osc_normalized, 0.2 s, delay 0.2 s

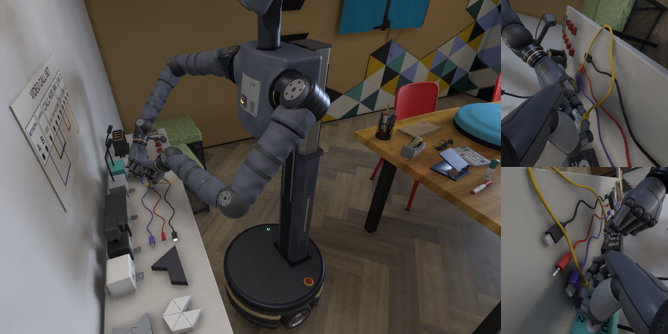R 532 -289 7, 57 2 -82, -4 100 0, 1, tips 18 35 105, 18 57 108, 7 44 66, -10 40 59, -21 40 53. L 492 -152 37, 59 -5 -80, 8 100 0, 1, tips 17 -35 107, 18 -58 108, 6 -45 63, -10 -43 56, -22 -42 51. Base. Camera 523 799 710, -37 -74 -57, -89 46 -2

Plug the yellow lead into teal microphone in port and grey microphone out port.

[-0.030, -0.009, 0.044, -0.003, -0.076, -0.059, 1.00, 0.000, 0.000, 0.000, 0.000, -0.006, 0.000, 0.000, 0.003, -0.006, -0.003, 0.005, -0.006, 0.000, 0.000, 0.000, 0.000, 0.000, 0.000, 0.000, 0.000, 0.000, 1.00, 0.000, 0.000, 0.000, 0.000, 0.000, 0.000, 0.000, 0.000, 0.000, 0.000, 0.000, 0.000, 0.000, 0.000, 0.000, 0.000, 0.000, 0.000]
